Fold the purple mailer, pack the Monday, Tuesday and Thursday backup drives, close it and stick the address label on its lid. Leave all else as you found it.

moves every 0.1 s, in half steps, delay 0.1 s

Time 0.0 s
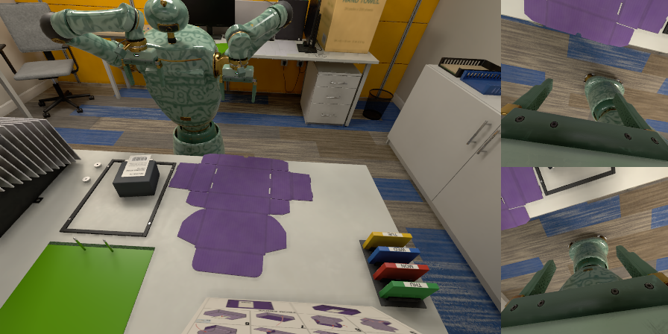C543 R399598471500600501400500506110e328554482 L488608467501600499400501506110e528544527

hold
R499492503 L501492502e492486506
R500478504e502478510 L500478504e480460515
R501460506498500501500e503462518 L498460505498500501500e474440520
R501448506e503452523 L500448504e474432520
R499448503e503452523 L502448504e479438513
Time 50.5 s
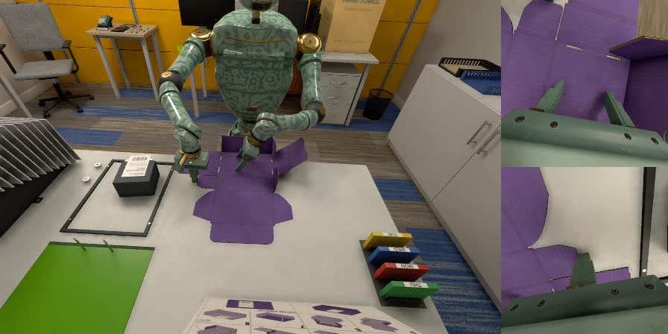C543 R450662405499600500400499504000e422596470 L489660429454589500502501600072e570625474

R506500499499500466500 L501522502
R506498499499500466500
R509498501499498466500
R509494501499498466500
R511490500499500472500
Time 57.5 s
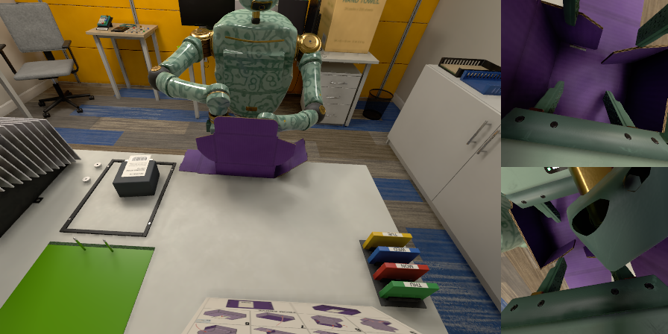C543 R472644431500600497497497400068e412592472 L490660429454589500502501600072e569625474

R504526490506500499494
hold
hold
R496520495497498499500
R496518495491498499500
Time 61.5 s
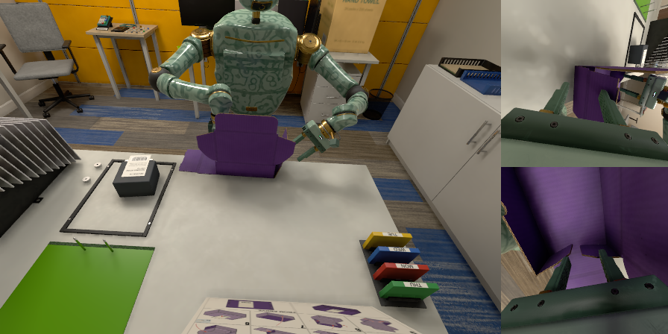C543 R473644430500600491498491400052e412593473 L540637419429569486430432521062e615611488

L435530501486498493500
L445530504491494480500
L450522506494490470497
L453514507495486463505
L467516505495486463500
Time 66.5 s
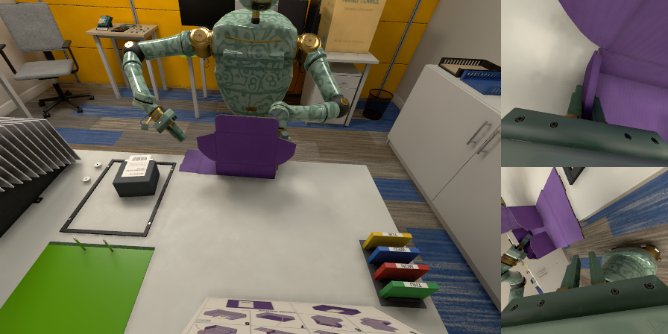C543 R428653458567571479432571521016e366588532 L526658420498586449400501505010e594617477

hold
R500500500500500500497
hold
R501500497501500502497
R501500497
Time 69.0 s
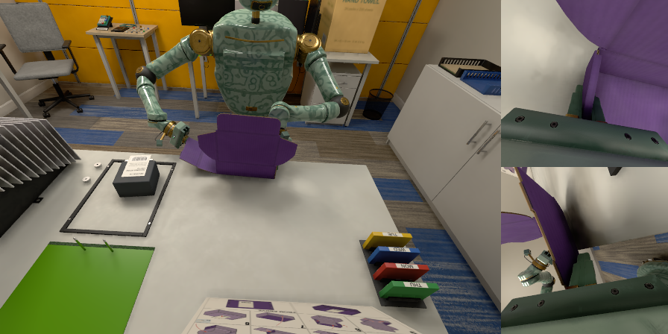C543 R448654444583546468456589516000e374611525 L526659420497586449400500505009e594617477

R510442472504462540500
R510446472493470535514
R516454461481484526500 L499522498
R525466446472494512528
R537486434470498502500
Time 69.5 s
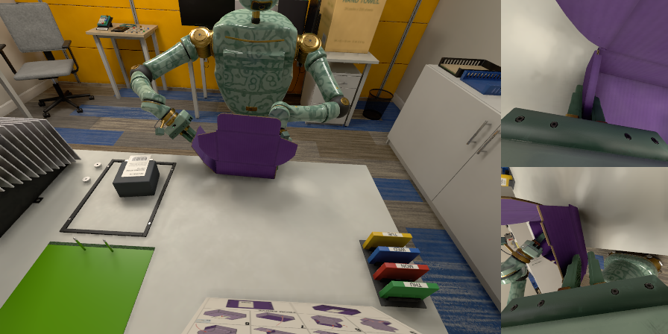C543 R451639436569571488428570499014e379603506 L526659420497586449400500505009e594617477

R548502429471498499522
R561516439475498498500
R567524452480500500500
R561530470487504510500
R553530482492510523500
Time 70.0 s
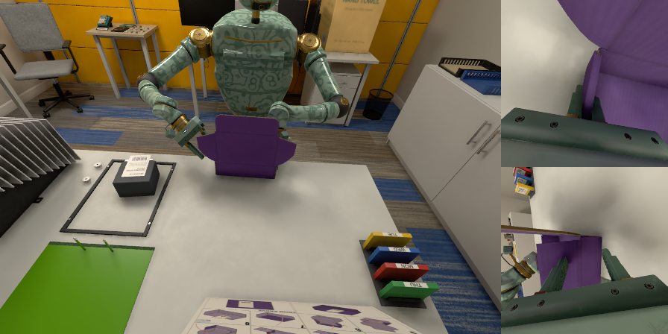C543 R465640421569567473428567481062e389610497 L527659420499586449400501505009e594617477

R548522490496514532500
R545514498499516538505
R529516501498516536500
R513524501496514532500
R503532501497512528497
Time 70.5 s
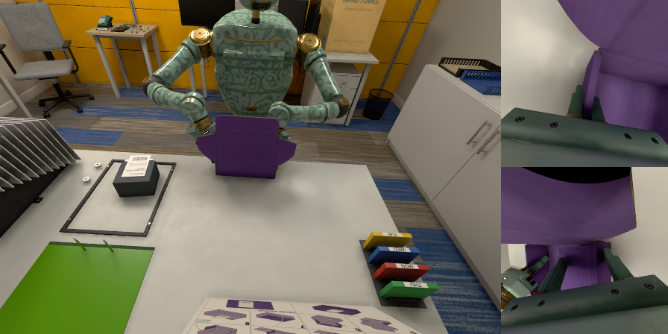C543 R476644419546581463411545487067e397608487 L527659420498586449400501505009e594617477

R499536503498510525493
R497536503498510525500
R495538504496512526490
R488530503494512527500
R491526504493512525490
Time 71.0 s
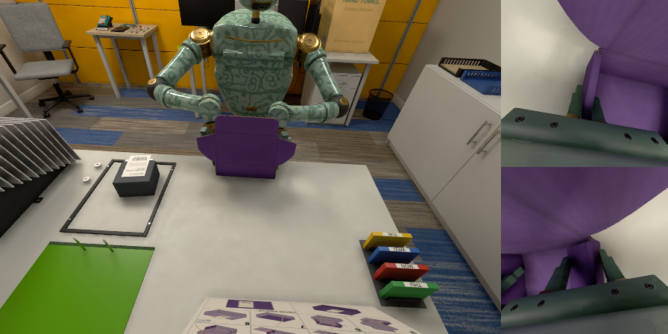C543 R475652420520587456402521497051e403608483 L527659420499586449400501505009e594617476

R486514504492512523486
R488508503493510520490
R487506499494508516490
R488504497493506509490
R490502496498502505490
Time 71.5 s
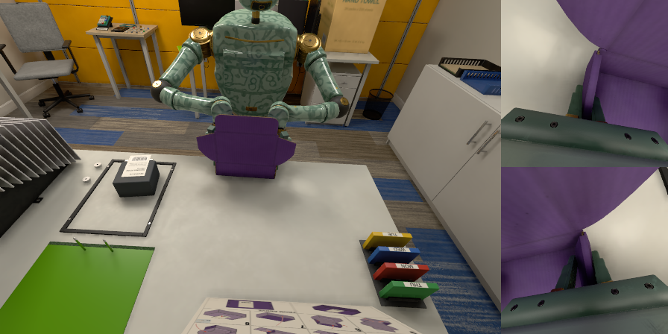C543 R472655421499586448400502506028e408609480 L526659420498586449400501505009e594617476

R492502497500502504490
R494504496502502504490
R497506497502502504490
R497506499502502504491
R499506498502500504493
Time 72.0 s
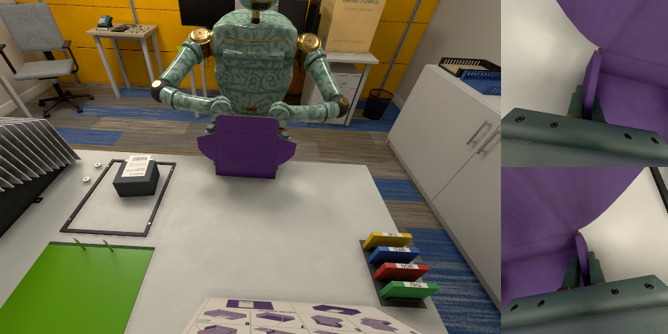C543 R471654420498585447400502506015e407609481 L527659420499586449400501505009e594617477

R504506498502500504495
R504504498502502504495
hold
hold
R504510498501502502509
R502516499
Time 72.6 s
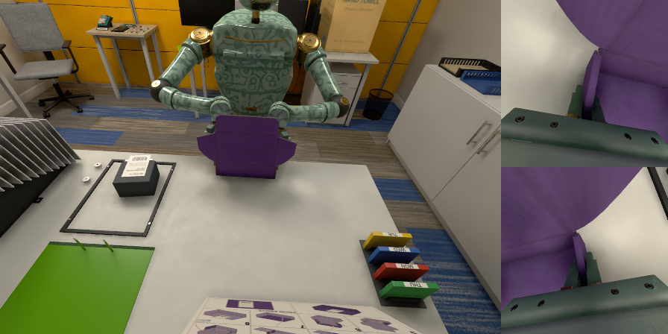C543 R470654420498584446400501506009e407609481 L527659420499586449400501505009e594617477

R502520499
R500526500503502501509
R500528500
R502522499e506502498
R502524499
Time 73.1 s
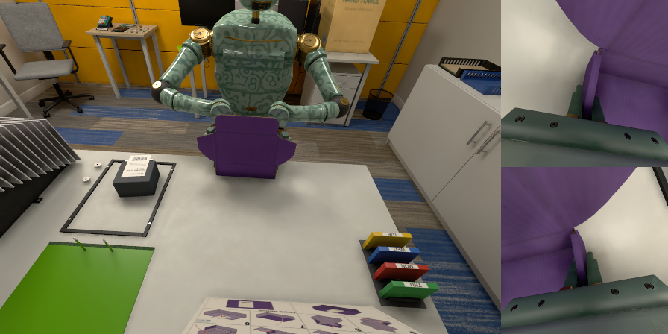C543 R470657420497585447400501506010e407610482 L527659420499586449400501505009e594617476

R502528499
R501530497
R501530497
hold
hold
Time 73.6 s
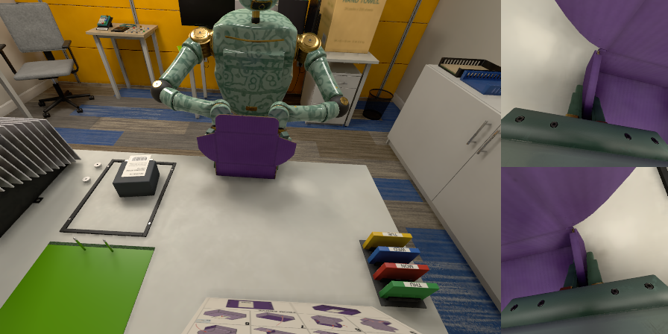C543 R470658421497586449400501506010e407609481 L527659420499586450400501505009e594617476

hold
hold
R501514497494500502490 L497510499
R501502497 L499500498
R501492497 L498494496
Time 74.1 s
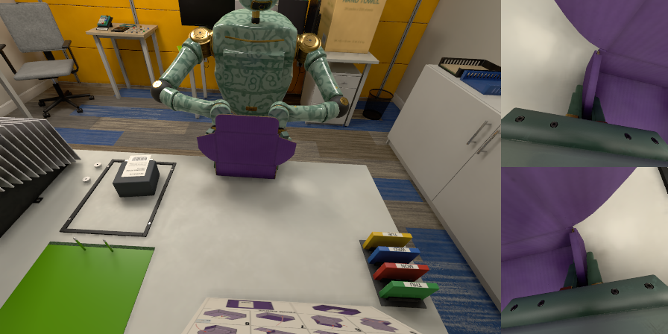C543 R470658421497586450400501506010e407609481 L527659420499586449400501505009e594617476

R503488497 L500486496
R511486489 L509484490499500503500
R519488479 L517484484501498502500
R527494471499498503500 L524490479
R525498472 L524494479501498502500
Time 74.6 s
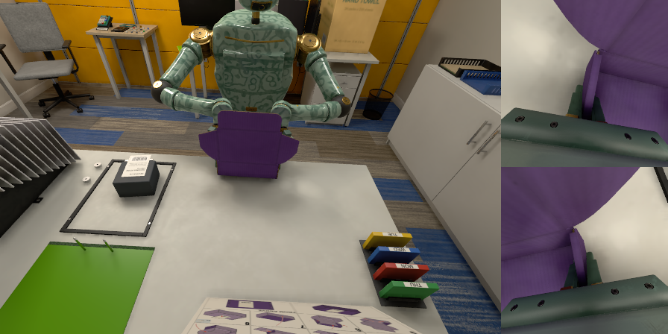C543 R472655418498585447400501506009e409609480 L529656418499585447400501504009e596616477

R514500483 L514496487
L503496497
R500502500
hold
hold
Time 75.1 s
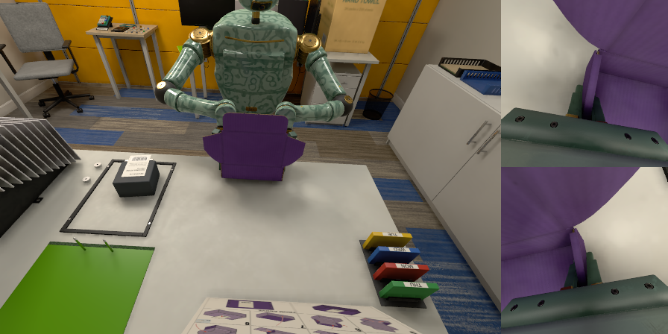C543 R476655414498585447400501504009e413608478 L532655414499585447400501503009e597615477

B501501499
B503503497
B505506494
B507508492
B509510489
B511512487
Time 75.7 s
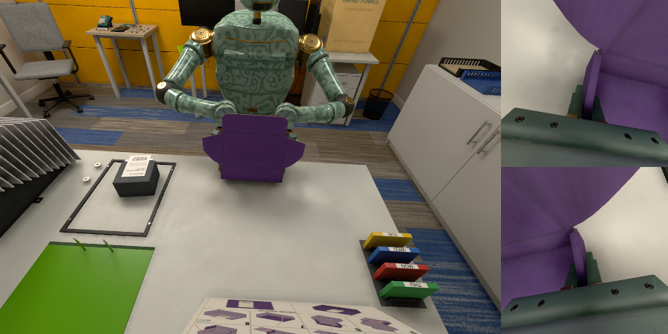C543 R476655413498585447400501506009e414608477 L532655412498585447400501505009e598615474

B513514485
B515516483
B516517481
B517519480
B519521478
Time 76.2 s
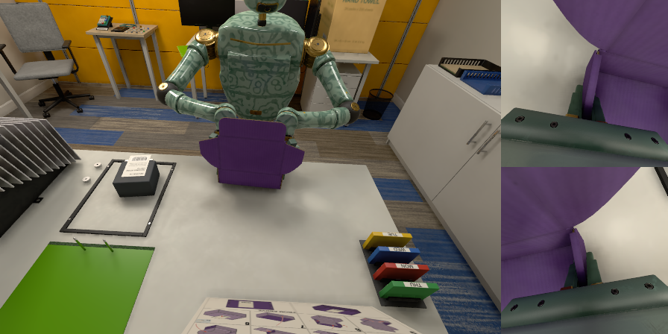C543 R474655407494585448401501512009e416608475 L530656403495585447401501511009e600615461

B520522477
B521523475
B523524474
B524525473
B524525473
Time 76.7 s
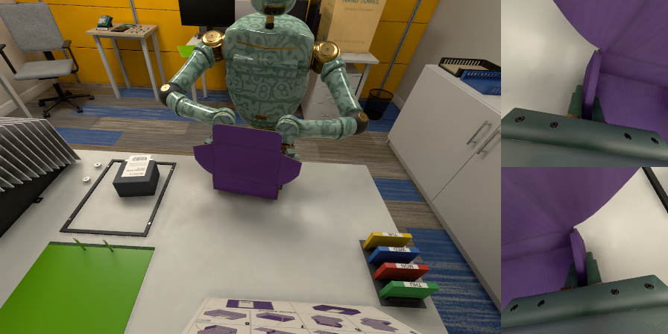C543 R471655399490585448402501520009e419608471 L527655390491585447402501519009e601615441

B524526472
B524526472
B524527472
B524526472
B524525473
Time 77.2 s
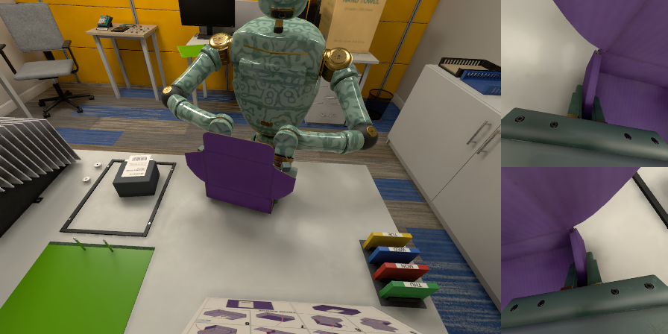C543 R467655389485585450405501530009e423608466 L522656374485585449404501529009e600615418

B524525473
B522524474
B521523475
B520522476
B520521478
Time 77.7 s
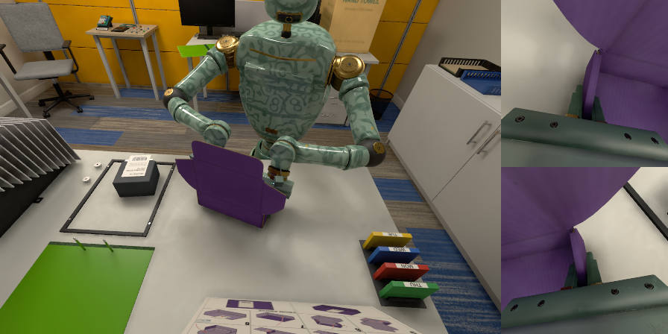C543 R462655380480585451408501540009e425608462 L515656360480585450408501539009e597615396

B518519480
B516518481
B515516483
B513514485
B511512487
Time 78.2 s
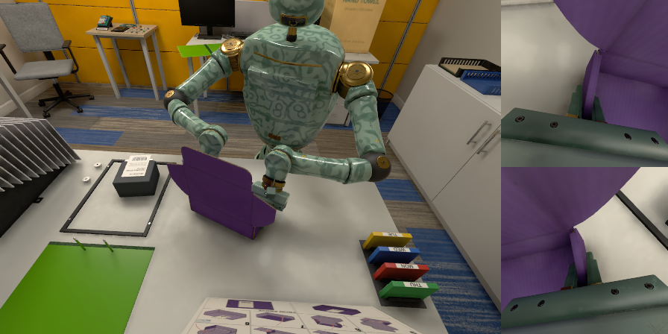C543 R457655374476585453411501546009e427608458 L509656350477585452411501545009e594615379

B509510489
B507508492
B505505494
B503503496
hold
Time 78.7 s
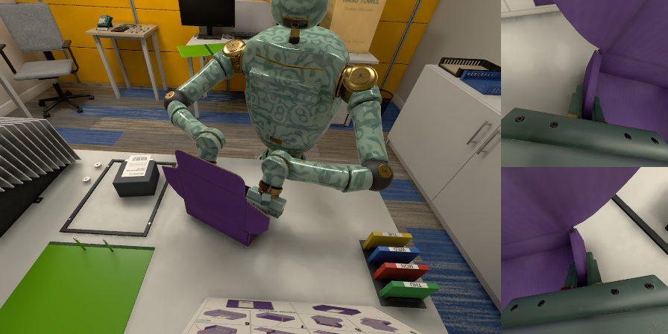C543 R455655371474585454413501550009e428608456 L505656345475585453413501549009e592615371

hold
R501508502500500500500 L501508502500500500500
R501518502 L501518502
R500518500 L500516500
R500510500 L500510500
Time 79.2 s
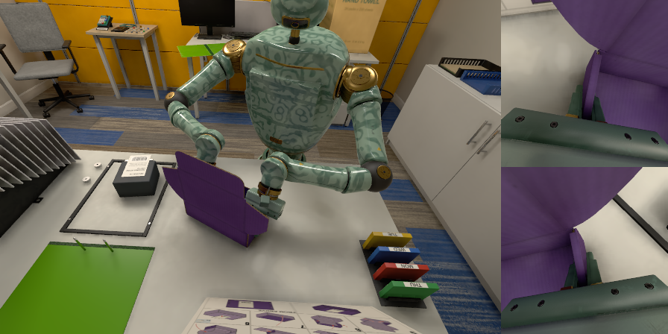C543 R455657371474585454413501550009e428609456 L505658345475585453413501549009e591616371

L500508500
R500506500497500503521 L500508500497500503521
hold
hold
hold
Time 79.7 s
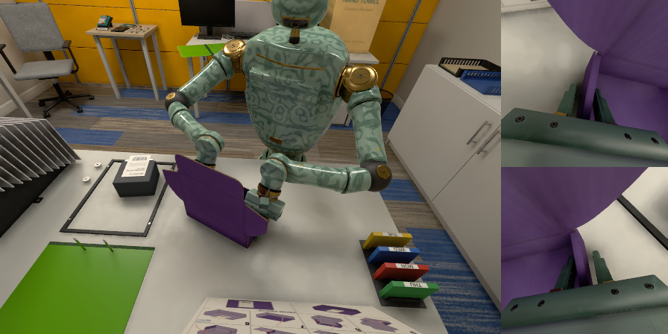C543 R455658371475586455413501550030e429610456 L505658345475585454413501549030e591616371

R502502504 L503506501
R504494509 L505496507
R509478516 L509480516
R517444530 L518448532
R525412544 L528416545
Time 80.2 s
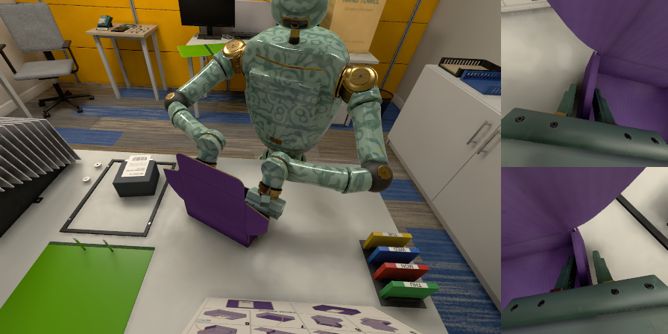C543 R456656372475585454413501550030e428609457 L506657346475585454413501549030e592616371

R528392555e473446503 L538398553499502498500
R522384556500494500500 L549398544502506495500
R502394536507472501500 L574422510506520489500
R484410513514448503504 L597454474508532483503
R472428495519436503500 L611476450509538481500
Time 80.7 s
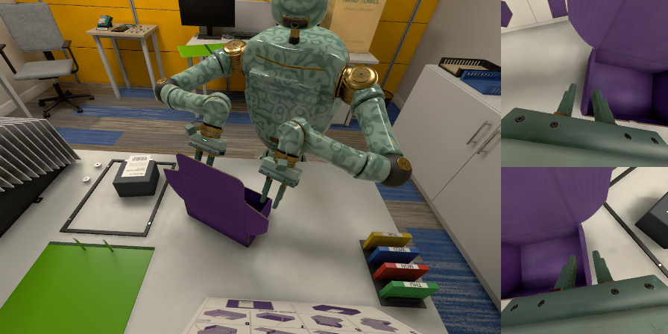C543 R460630384478585452409500542030e421596459 L517634356474586456416503555030e601605367

R466440486519432503500 L616484440511542480500
R462448483519432503500 L615486438511542480500
R462452482519432503500 L612486437511540480500
R461458480519430503500e510484478 L615486438511542480500
R462464477519430503500 L615486438509542481500
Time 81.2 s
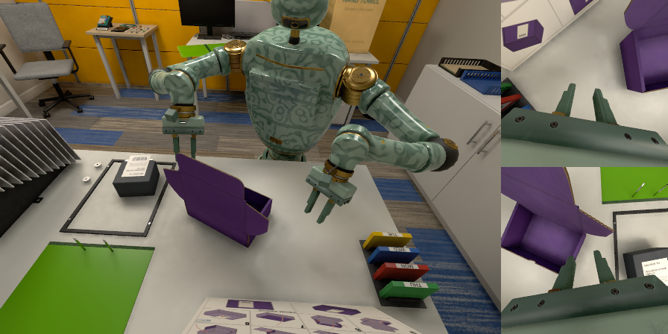C543 R451614381502592461402495481034e417588462 L548629341477594475443508582033e628594374

R463472474519430503500 L617486437508542479500
R461476471519430503500 L617486437508542479500
R460484467520430502500 L617486437510542478500
R463490468520434502500 L617488437510540478500
R477496482512458502500 L618486435508540479500
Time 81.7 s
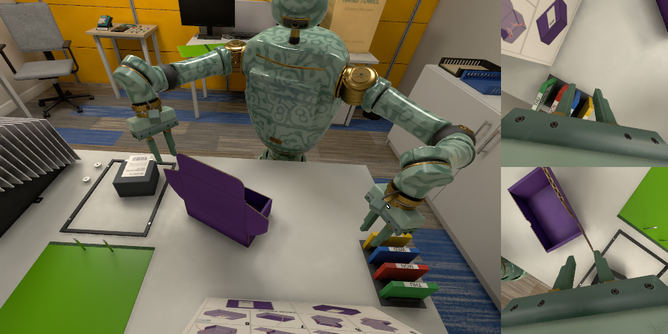C543 R441607374520597485433502425034e426580449 L579625325488599492479506598033e636588378

R491500495503484503500 L609488440509538481500
L566490465505524487500
L523496488499510494500
hold
hold
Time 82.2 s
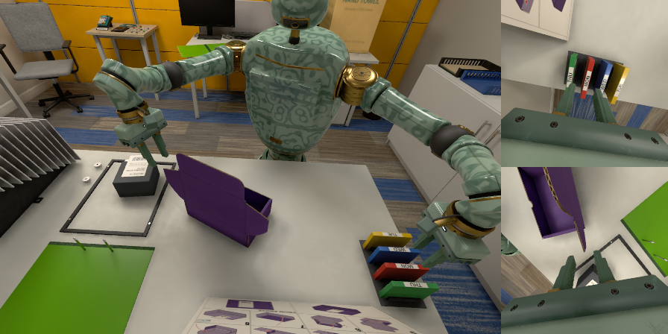C543 R438607371521598494449506414034e432577443 L600623314499600501505499600033e633587376

R501498502
hold
hold
L499498503
hold
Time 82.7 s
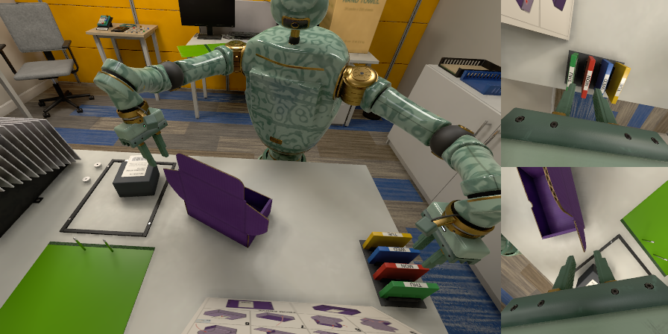C543 R438607371520598494449505414034e432577443 L600623314499600500505500600033e633587376

hold
hold
L507534506
L514570512
L514584512
L510576509
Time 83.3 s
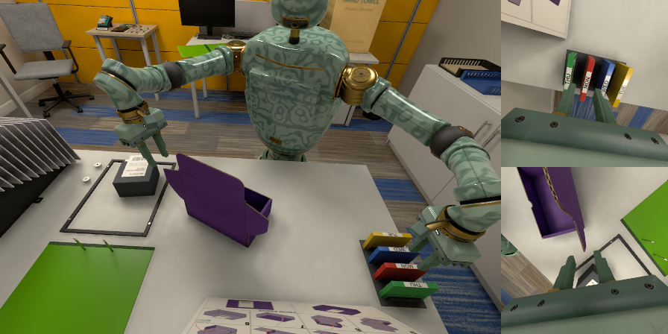C543 R438607371521598494449505414034e432577443 L601631315500600500505500600033e635589378

L505564507
L503550503
L501528502
hold
hold
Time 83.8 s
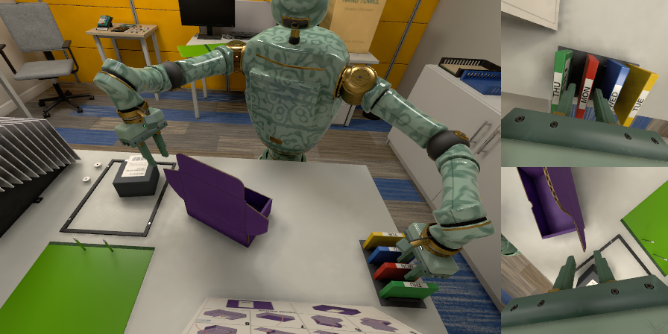C543 R438607371520598494449505414034e432577443 L603646316500600500505500600033e637594380

L501498502499500498467
hold
hold
hold
L500492500
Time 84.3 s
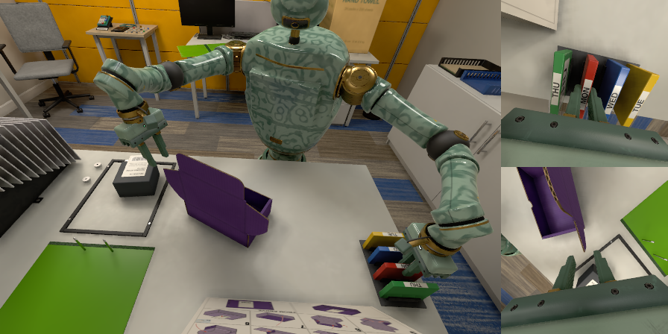C543 R438607371520598494449505414034e432577443 L603646316500600500505500600013e637593380

L500452500
L500410500
L501386502
L501390502
L500432500
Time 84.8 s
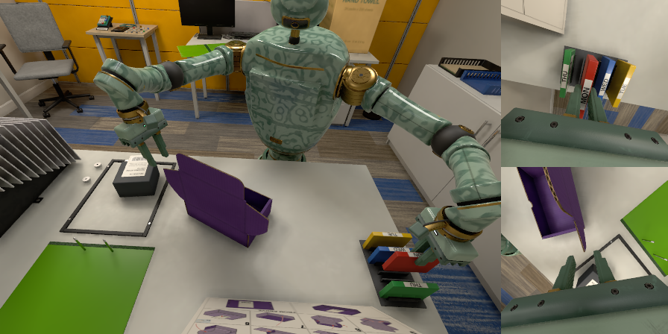C543 R438607371520598494449505414034e432577443 L603628316500600500505500600013e637589379

L500472500
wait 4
L501498502
hold
hold
L453496522494504502500
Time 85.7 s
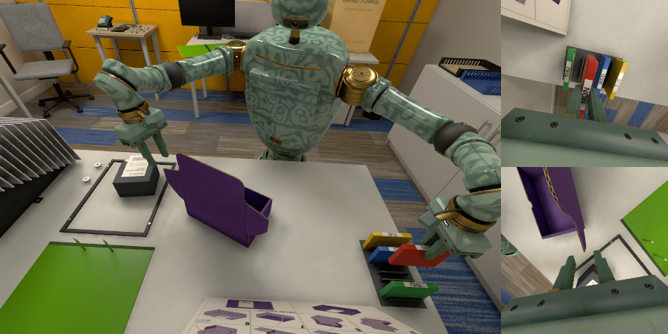C543 R438607371520598494449505414034e432577443 L603622316500600500505500600013e636586378

L407496542489510505500
L385496551484516504500
L383498552485516506500
L383498552485514506500
L383498552485514506500
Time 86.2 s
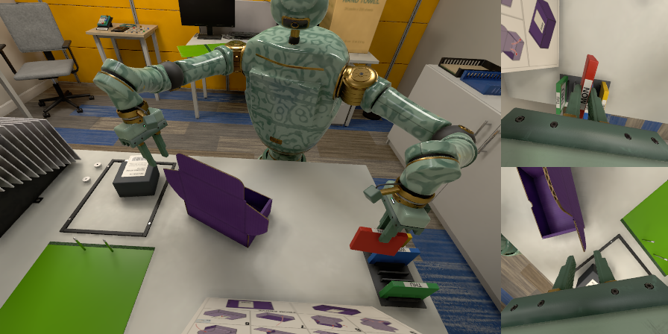C543 R438607371520598494449506414034e432577443 L578622326497599488515512598013e635588377

L385498551485514506500
L385498551485514506500e440526471
L385496551485516506500
L385498551485516506500
L385496551485514506500
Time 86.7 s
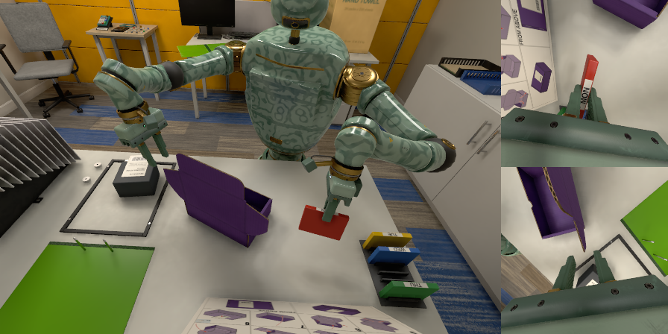C543 R438607371520598494449505414034e432577443 L547622339490596475527527592013e621593370

L387496550487514505500
L386498553484514504500e401516481
L385498551484514504500e397518487
L385498551485514506500e395516495
L385498551485514506500e395514503
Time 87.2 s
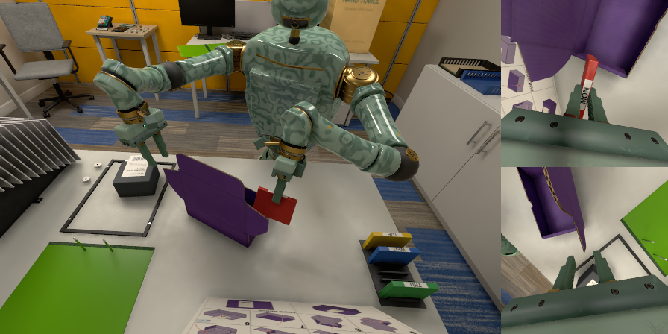C543 R438607371520598494449506414034e432577443 L516622352482591464537540584013e596597364

L388510548485514506500
L395528540489512505500
L412560529
L430584515497502503500
L450586504
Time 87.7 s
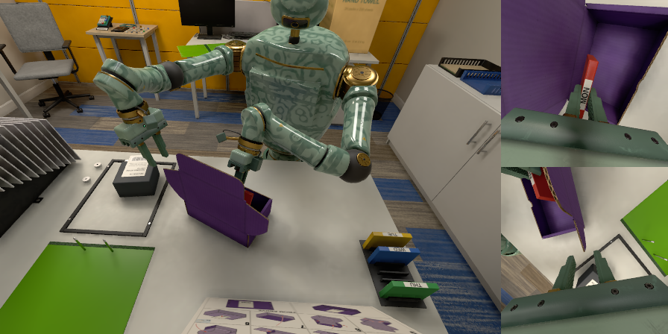C543 R438607371520598494449506414034e432577443 L488631362476587457543549576013e570604368

L467574494
L481556491
L491540489
L497522493
L500506496500502500513
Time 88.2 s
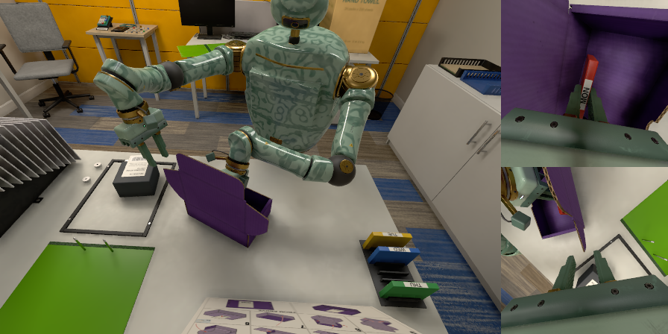C543 R438607371520598494449505414034e432577443 L481647360475587457543550575013e565614374

L502500499
L504502500500500500509
L508508508503500497500
L510514513507500495510
L509516516508500494500
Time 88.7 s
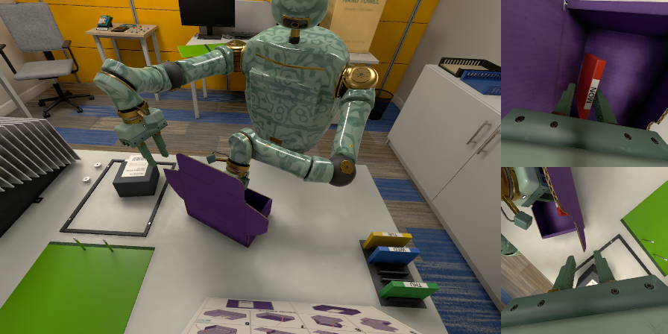C543 R438607371521598494449505414034e432577443 L482648361476588458544548576044e566614374

L508518514510498493508
L505520511512500493500
L504520509513500495500
L507522512513500495500
L512522517512500493500
